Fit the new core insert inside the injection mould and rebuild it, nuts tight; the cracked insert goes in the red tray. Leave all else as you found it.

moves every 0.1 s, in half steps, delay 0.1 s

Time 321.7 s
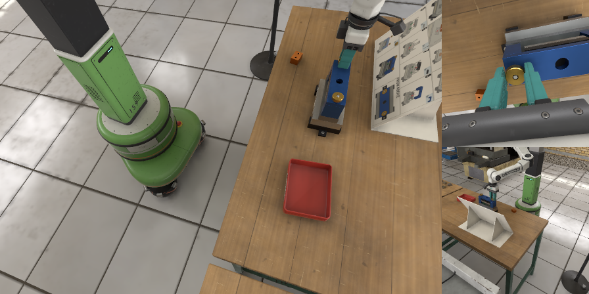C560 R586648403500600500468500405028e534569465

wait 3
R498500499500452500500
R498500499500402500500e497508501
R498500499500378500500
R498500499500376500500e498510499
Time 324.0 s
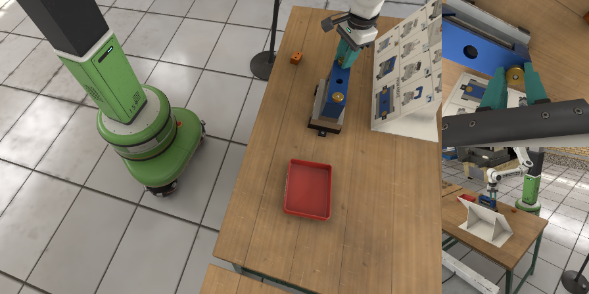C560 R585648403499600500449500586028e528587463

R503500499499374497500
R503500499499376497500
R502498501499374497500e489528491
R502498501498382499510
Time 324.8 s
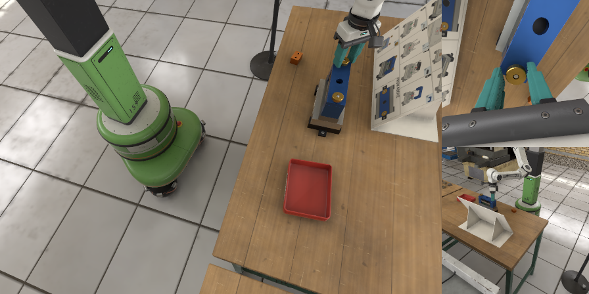C560 R585648403500600500405501469038e525594460

R500498500500550500500e505484508
R498500499500596500500
R500500500500618500500e511470512
R500500500500624500500
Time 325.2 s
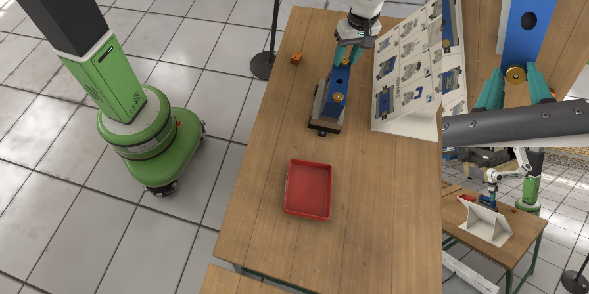C560 R585648403500600500401500514036e527590462

R499498502500624500500
R498500499502624501500e509472508
R500498500500624500500
R500498500500624500500e510472506
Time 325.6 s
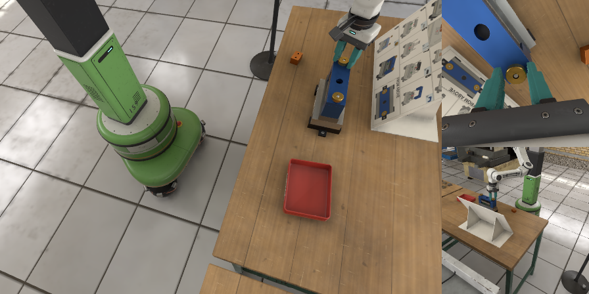C560 R585648403500600500449500586036e528585463

R500500500500624500500
R500500500500624500500
R498500499502624501500e508476503
R498498499501624498500
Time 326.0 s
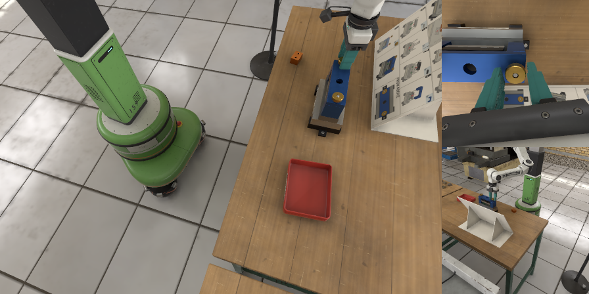C560 R585648403500600500534500594036e530580464

R500498500501624498500
R500498500500624500500e508478503
R500498500502624501500
R500498500502624501500
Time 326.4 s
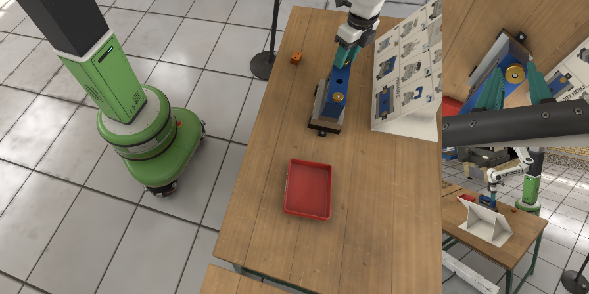C560 R585648403500600500595500532036e532576465

R500500500500624500500e503484502
R500500500500624500500
R500500500500624500500e504484500
R498498499500624500500
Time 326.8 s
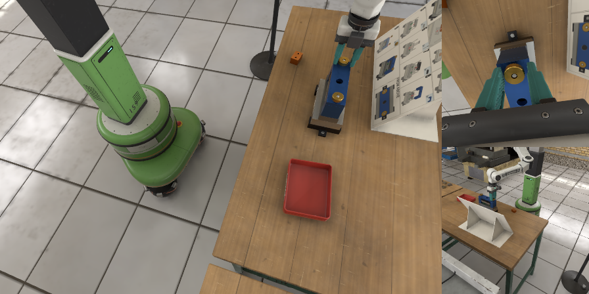C560 R585648403500600500585500447036e533573464

R499498502500624500500e504484500
R500500500500624500500
R500500500500624500500e506484499
R500500500500616500464
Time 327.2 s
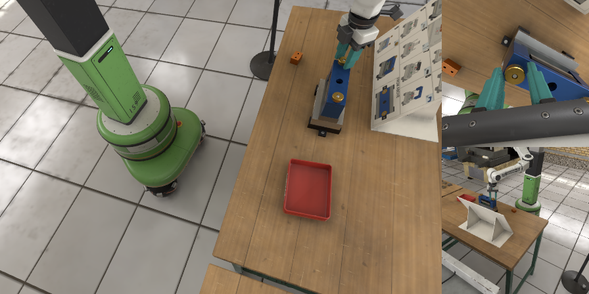C560 R585648403500600500512500401036e533570464

R500498500501574498500
R500498500500530500500
hold
hold
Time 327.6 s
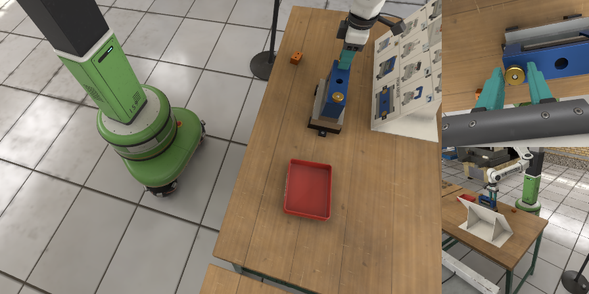C560 R586648403500600500467500405032e534569464

R498500499
hold
hold
R498500499500450500500
R498500499500400500500e497508501
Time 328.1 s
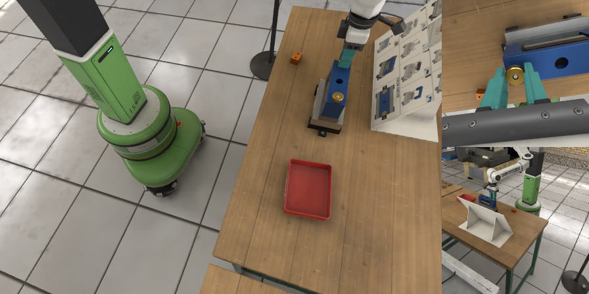C560 R586648403500600500471500404028e534569465

R498500499500378500500
R498500499500376500500e497508501
R498500499498374499500
R499500497498374499500
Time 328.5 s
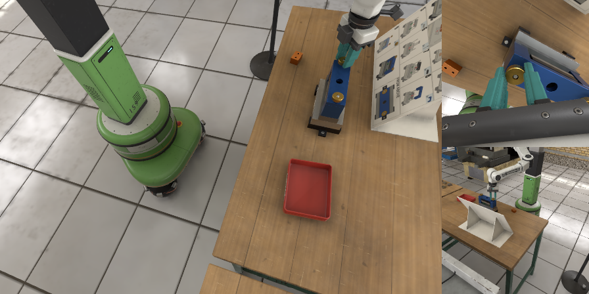C560 R586648404500600500553500415028e533571465

R499500497498374499500e496516500
R500500496498374499500
R500500496498374499500e496514500
R500500496498374499500
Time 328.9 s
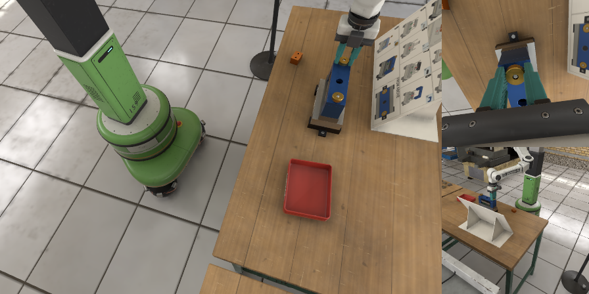C560 R585648404500600501599500488028e532574465

R500500496498374499500
R502500497498374499500e494520498
R503500495499376497500
R503500495499376497500e495518497
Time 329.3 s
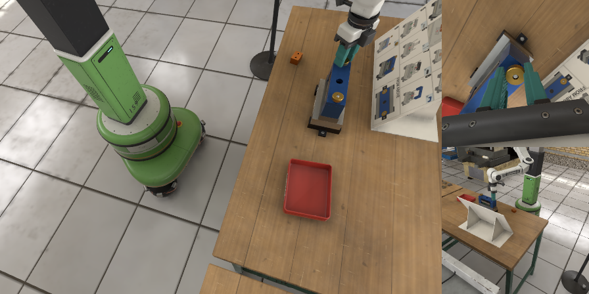C560 R585648404499600500572500570028e531578464

R503500495499374497500
R504500498499374497500e492522497
R504500498499374497500
R504500498499374497500e492524495
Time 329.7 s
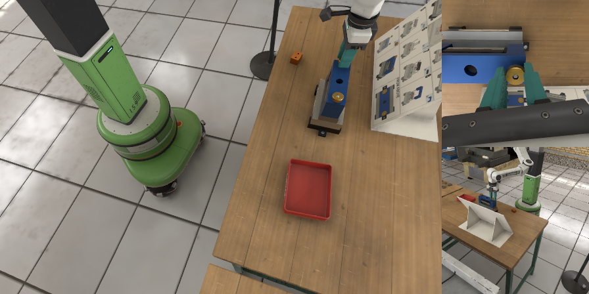C560 R585648403499600500491500600028e529583464

R504500498499374497500
R504500498499374497500e493524493
R504500500499374497500
R504500500498374499500e491526492
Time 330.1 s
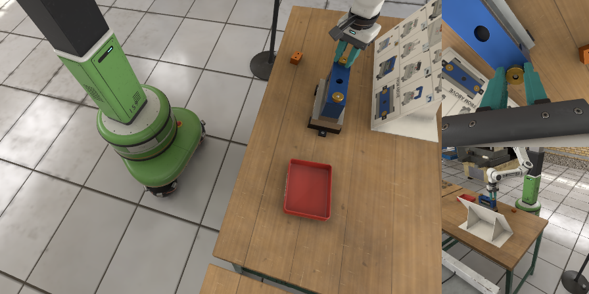C560 R585648403500600500417499556028e527588462

R502500501498374499500
R502500501499382497510
R502500501501424498508e493516493
hold
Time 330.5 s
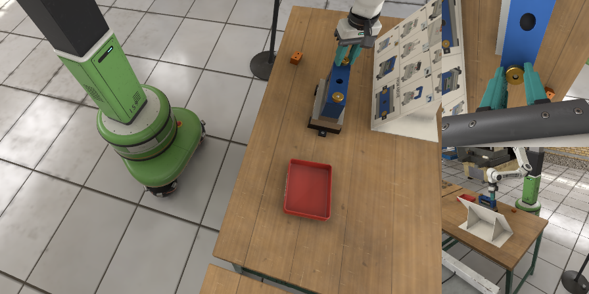C560 R585648403500600500403500475028e526593460

R502500501498494499500
hold
hold
R498500499501508498500
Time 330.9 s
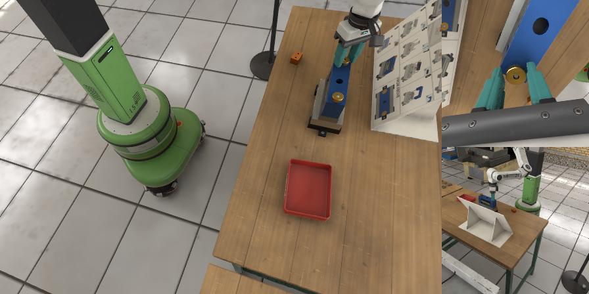C560 R586648403500600499405500469036e525593460

R498500499503550499500
R500498500502596501500e511476509
R500498500500618500500
R499500502500622500500e509470513
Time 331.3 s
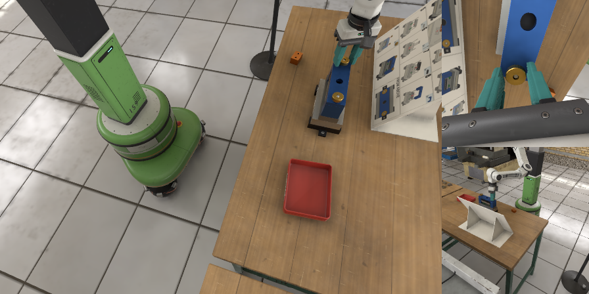C560 R585648403500600500401500514036e527590462

R500498500500624500500
R500498500500624500500
R498500499500624500500e510474506
R500500500500624500500
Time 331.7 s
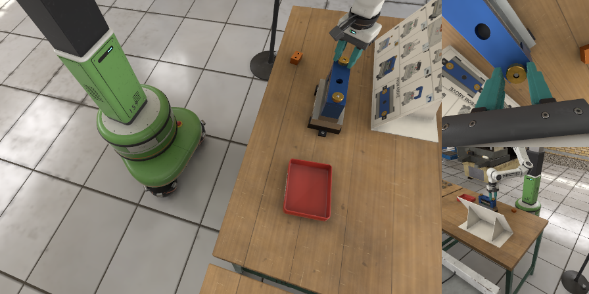C560 R585648403500600500448500586036e529584464

R500498500502624501500
R500498500502624501500e508478503
R500500500500624500500
R500500500500624500500e507476504
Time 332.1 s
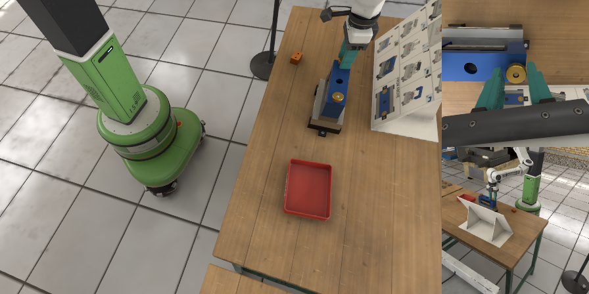C560 R585648403500600500534500594036e530580464

R497500501500624500500
R500498500500624500500e508476503
R500500500500624500500
R500498500501624498500
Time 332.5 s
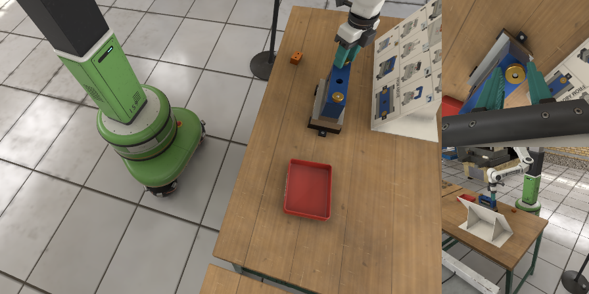C560 R585648403500600500595500533036e532575465

R498498499500624500500e503484502
R500498500500624500500
R500500500500624500500e507478500
R500500500500624500500
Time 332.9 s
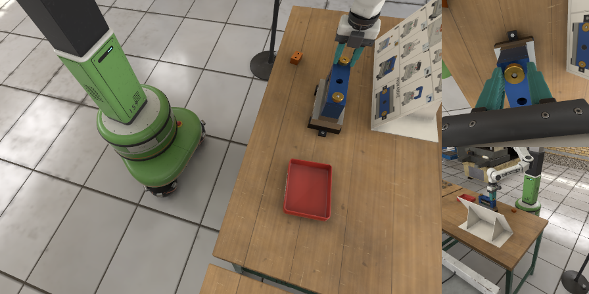C560 R585648403500600500585500447036e533572465

R500498500501624498500
R500498500501624498500
R499500502500624500500e502488501
R500500500502616501464
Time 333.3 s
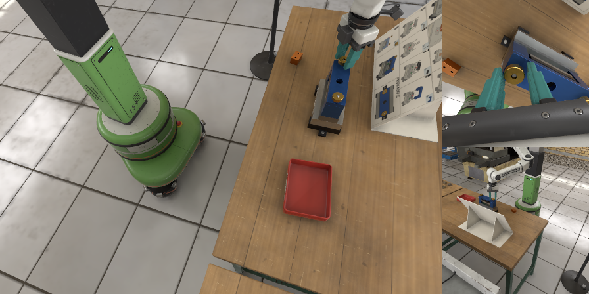C560 R585648403500600500512500401036e533570465

R500500500500576500500
R498500499500530500500
hold
hold
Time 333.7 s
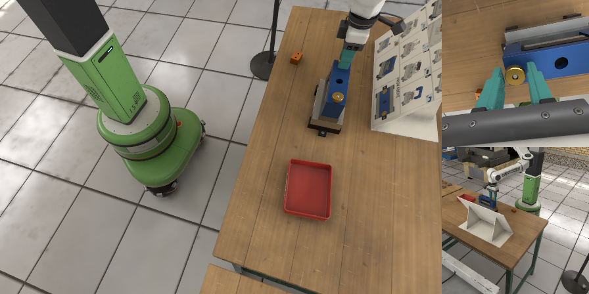C560 R585648403500600500468500405029e534569465

hold
hold
hold
R500498500500450500500e500500500
R500498500500402500500
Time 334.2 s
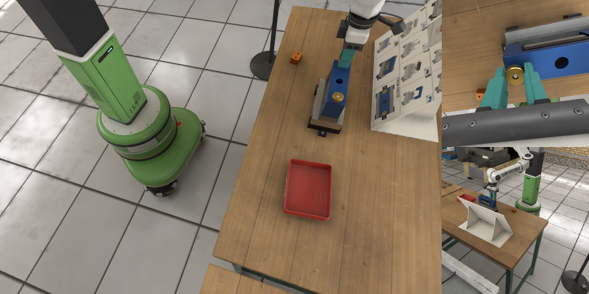C560 R585648403500600500480500402028e534569465

R498498499498378499500e496510502
R499498497498376499500
R499498497498376499500e497510501
R499498497498376499500
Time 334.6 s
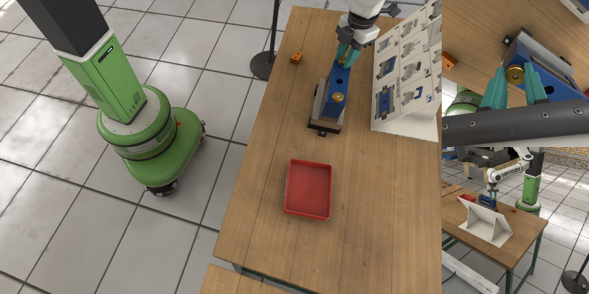C560 R585648404500600500562500422028e533571465

R499498497498376499500
R499498497498376499500e496514500
R499498497498376499500
R500498496498376499500e494514501
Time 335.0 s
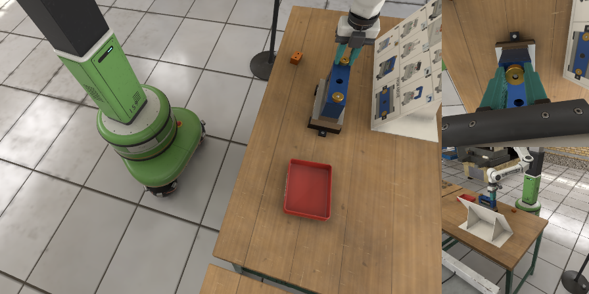C560 R585648404500600501600500499028e532574465

R502498497497376498500
R502498497497376498500
R502498497499376497500e493518500
R502498497499376497500
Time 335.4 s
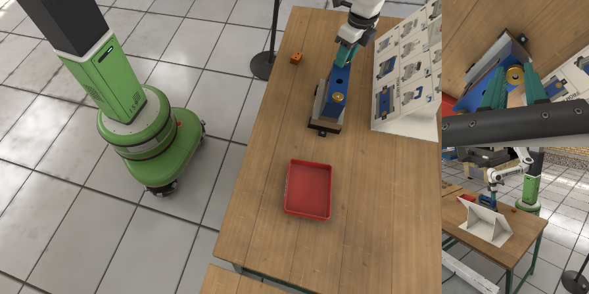C560 R585648404499600501563500577028e531578464

R502498497499376497500e495516497
R502498497499374497500
R504498498499374497500
R504498498499376497500e493522496
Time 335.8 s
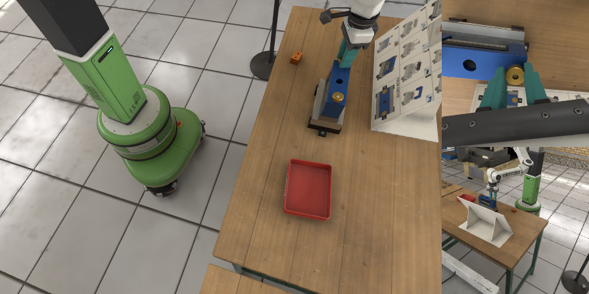C560 R585648403499600500479500598028e529583464

R503498499499376497500
R503498499499376497500e492522495
R503498499498376499500
R503498499498376499500e491526492
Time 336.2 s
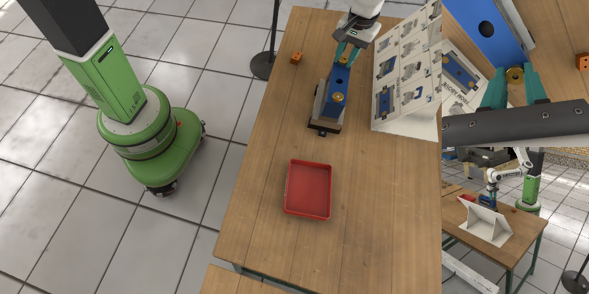C560 R585648403500600500411500546028e527588462

R503498499499376497500
R503498499499384497510e491526492
R500498500498424499508
hold
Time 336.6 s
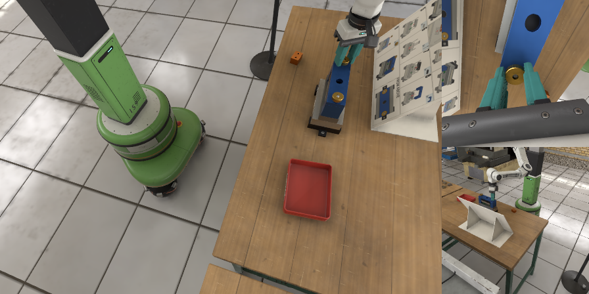C560 R585648403500600500404500472028e526592461

R500498500
R502498501501500498500
hold
R500500500500508500500
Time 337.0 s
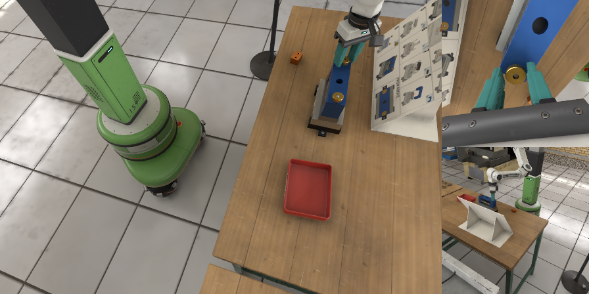C560 R586647403500600500405500470036e526593461

R498500499500550500500
R500500500500594500500e508476510
R500498500500618500500
R500498500500624500500
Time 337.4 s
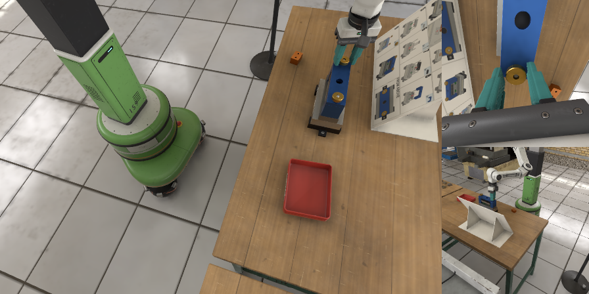C560 R586647403500600500403500525036e527589462

R498500499500624500500e509472508
R500500500502624501500
R499500502502624501500
R498500499500624500500e507476507
